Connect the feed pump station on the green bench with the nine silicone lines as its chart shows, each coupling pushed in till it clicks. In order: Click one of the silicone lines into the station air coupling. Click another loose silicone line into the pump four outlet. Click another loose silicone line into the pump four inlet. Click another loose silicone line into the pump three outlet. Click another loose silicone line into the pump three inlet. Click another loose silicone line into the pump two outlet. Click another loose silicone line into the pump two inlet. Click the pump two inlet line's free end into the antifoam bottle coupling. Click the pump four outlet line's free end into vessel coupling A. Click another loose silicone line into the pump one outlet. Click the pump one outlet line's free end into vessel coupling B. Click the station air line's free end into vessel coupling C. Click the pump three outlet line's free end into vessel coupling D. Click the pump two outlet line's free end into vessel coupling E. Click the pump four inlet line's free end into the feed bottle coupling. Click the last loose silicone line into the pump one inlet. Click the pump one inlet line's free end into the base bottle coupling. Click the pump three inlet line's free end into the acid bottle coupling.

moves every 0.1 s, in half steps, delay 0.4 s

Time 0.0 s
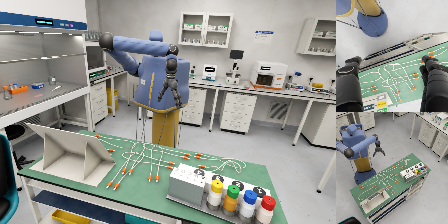C522 R508606552500600500577500436152t500408677i515590678m485590678e403511571

R501498503
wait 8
R501494503t500501500i500499500m500499500
R501480503t500509500i500491500m500491500e498468518
R501466503t500512500i500488500m500488500e501442532
R502472504t500511499i500489499m500489499e501456524
R502488504t500508499i500490499m500490499
Rt500507500i500489500m500489500
Rt500506500i500488500m500488500
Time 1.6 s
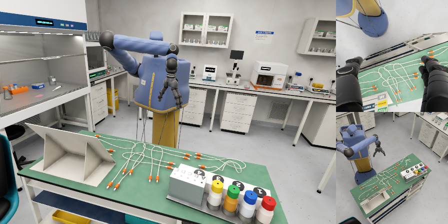C522 R508603552500600500577500436148t500414677i515584679m485584679e403508573

R500498500t500506500i500488500m500488500
R501494503t500507500i500488500m500488500
R501484503t500508500i500488500m500488500e497490501
R501474503t500508500i500488500m500488500e496476500
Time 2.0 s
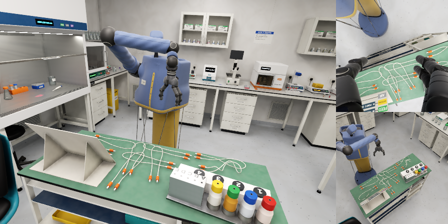C522 R508601552500600499577500437126t500424677i515572678m485572678e404503576

R501464503t500509500i500488499m500488499e497466498
R501456503t500509500i500488493m500488493e497460498
R502448501t500510500i500488488m500488488e497454501
R502442501t500510500i500487484m500487484e498450503
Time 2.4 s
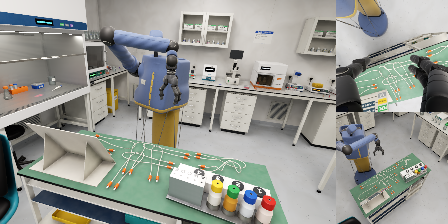C522 R508599552500600500577500436103t500432677i515558678m485558678e403502576

R502446504t500510499i500489488m500489488e498454503
R502456504t500512492i500489494m500489494e497460501
R501460503t500512486i500490498m500490498e496462500
R501456503t500512484i500494500m500494500e496460500
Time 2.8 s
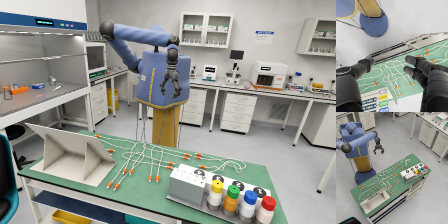C522 R508590552500600500577500436076t500443677i515542672m485542672e403492576

R501456503t500511489i500495500m500495500e497460498
R501454503t500508495i500497500m500497500e498458499
R502458501t500507499e497460501
R502458501t500505500e497462501
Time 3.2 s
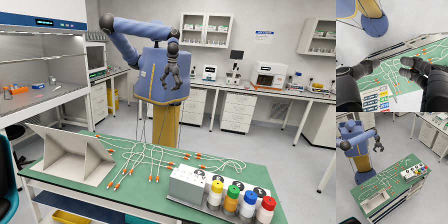C522 R508579552500600500577500436044t500460667i515526660m485526660e403483576

R501460503t500505500e496464500
R501458503t500503499i500499499m500499499e496462500
R501458503t500504499i500498499m500498499e497460501
R502458504t500505498i500496499m500496499e498462499
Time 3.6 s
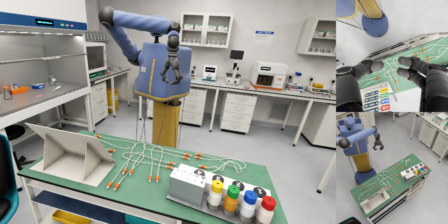C522 R508570552500600500577500436030t500470659i515523660m485523660e403473576

R502458504t500500501i500500501m500500501e497462498
R501456503t500500501e496460500
R501456503i500502501m500502501e496460500
R501458503e497460498
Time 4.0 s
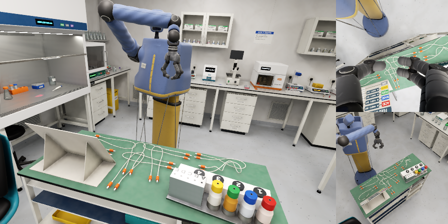C522 R508561552500600500577500436024t500475658i515522659m485522659e403465577

R501466503e498464496
R502474501e498472496
R502486501
R501494503
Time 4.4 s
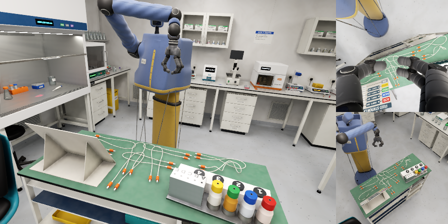C522 R508552552500600500577500436023t500476659i515522660m485522660e403456576

hold
hold
hold
hold
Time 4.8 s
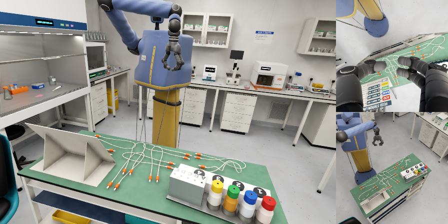C522 R508548552500600500577500436024t500476659i515522660m485522660e403450576

B500503501
B499508502
B497513503
B497518504
B496524506
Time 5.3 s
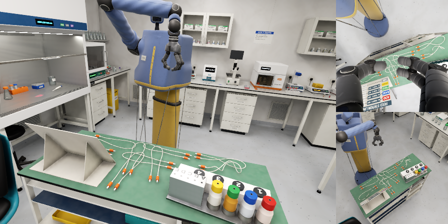C522 R508548552500600500577500436024t500476659i515522660m485522660e403450576

B495529507
B494534508
B493538509
B492543510
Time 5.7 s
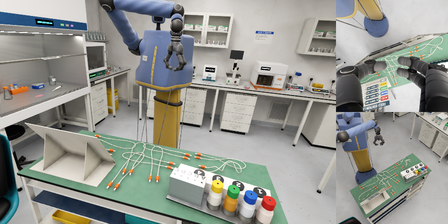C522 R513548550500600499578500437024t500476659i515522660m485522660e409450573

B492547511
B491550512
B490554514
B490557514
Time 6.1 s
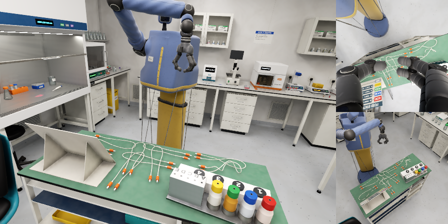C522 R526548544500600499579500439024t500476659i515522660m485522660e424450564

B489560514
B489562515
B489564516
B488565516
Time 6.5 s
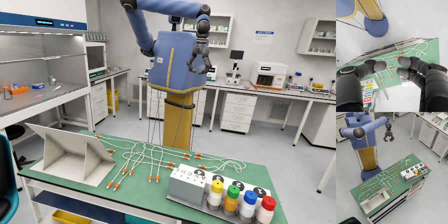C522 R553548534500600499581500442024t500476659i515522660m485522660e447450551

B488565516
B488567516
B488566515
B488565515
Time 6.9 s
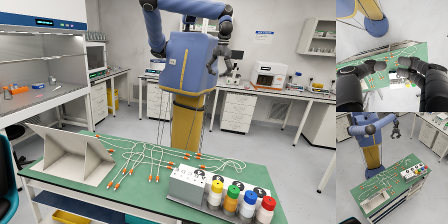C522 R583548524500600499584500446024t500476659i515522660m485522660e476450536

B488565516
B488563516
B489560515
B490558514
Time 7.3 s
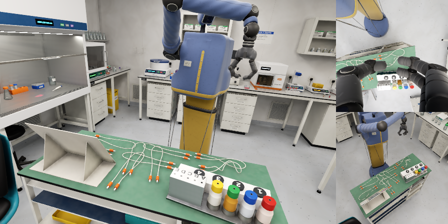C522 R615548515500600500586500450024t500476659i515522660m485522660e508450523

B490556513
B490553512
R500498504 B491549512
B492545511
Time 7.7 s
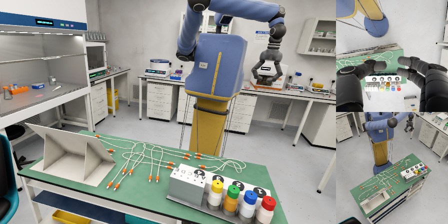C522 R647548508500600500589500454024t500476659i515522660m485522660e539450510

B493541510
B494536509
B494531507
B495526506
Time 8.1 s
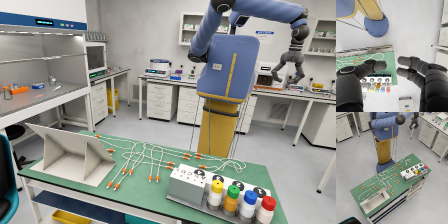C522 R673548503500600500590500457024t500476659i515522660m485522660e566450502

B497521505
B498516504
B498510503
B499505501
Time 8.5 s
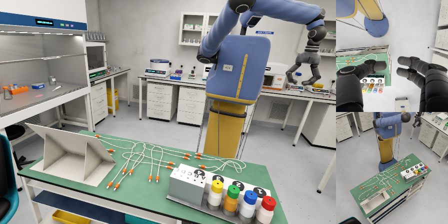C522 R692548500500600500591500460024t500476659i515522660m485522660e584450496

hold
hold
hold
hold
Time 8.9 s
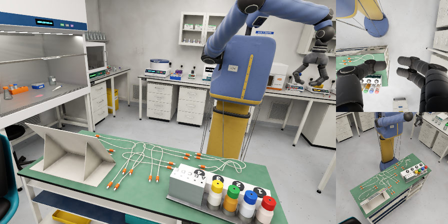C522 R700548499500600500592500461024t500476659i515522660m485522660e593450493

hold
hold
R498500499
R492502495
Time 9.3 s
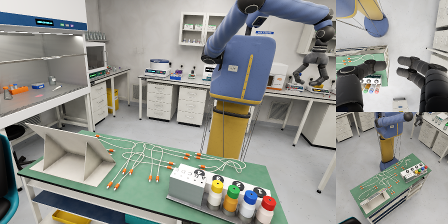C522 R700548499500600499592500461024t500476659i515522660m485522660e593450493

R484504487498502499500
R476508482
R469512475497502501500e466502497
R463514469497502501500e460500500
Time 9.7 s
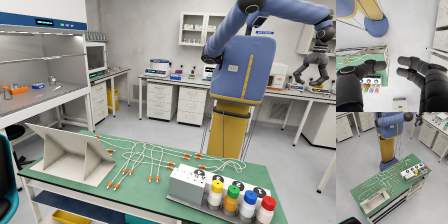C522 R700548499500600499592500461024t500476659i515522660m485522660e593450493

R456516465496504500500e451502499
R450522460496504500500e443508496
R440526456496506500500e438510496
R432530454496506500500e432510499
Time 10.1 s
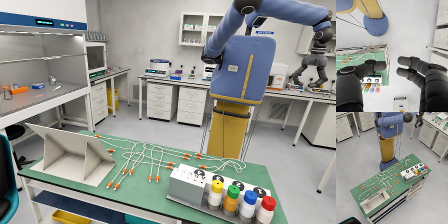C522 R696550496500600499592499460024t500476659i515522660m485522660e588451492

R426534452496506500500e426514500
R419538452497506501500e422516502
R414540456497506501500e420518503
R407544459497506501500e416520505
